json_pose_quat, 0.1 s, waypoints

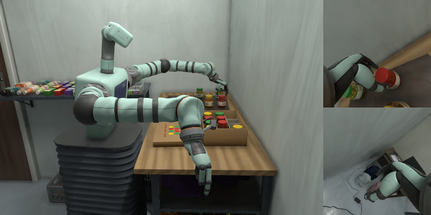R 531 -584 142, 0 0 -100, 33 -94 -1, 38, tips 12 5 104, 13 73 105, 5 37 62. L 632 485 95, 0 0 -100, -93 -37 0, 32, tips 13 -9 105, 12 -71 105, 5 -36 62. Base. Camera 543 -1170 546, -18 93 -31, 98 17 -4
{"right": {"position": [0.531, -0.584, 0.142], "rotation": [0.003, -0.986, -0.166, 0.002], "gripper": 0.038, "thumb": [0.012, 0.005, 0.104], "index": [0.013, 0.073, 0.105], "middle": [0.005, 0.037, 0.062]}, "left": {"position": [0.632, 0.485, 0.095], "rotation": [0.000, -0.829, 0.559, 0.001], "gripper": 0.032, "thumb": [0.013, -0.009, 0.105], "index": [0.012, -0.071, 0.105], "middle": [0.005, -0.036, 0.062]}, "base": [0.000, 0.000, 0.000]}

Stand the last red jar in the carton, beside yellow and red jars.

{"right": {"position": [0.531, -0.584, 0.143], "rotation": [0.004, -0.985, -0.174, 0.001]}, "left": {"position": [0.632, 0.485, 0.090], "gripper": 0.030, "thumb": [0.012, -0.010, 0.104], "index": [0.012, -0.068, 0.105], "middle": [0.005, -0.036, 0.061]}, "base": [0.000, 0.000, -0.001]}
